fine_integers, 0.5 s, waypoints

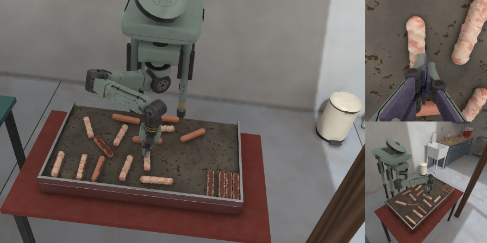R 675 9 56, 2 -14 -99, 14 -98 14, 0. Base. Camera 1789 153 1284, -74 0 -68, -8 99 9
67481,891,5648,29898,2146,145,0,0,0,0

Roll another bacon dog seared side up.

67145,1823,4209,29616,2170,159,13,-8,-14,0
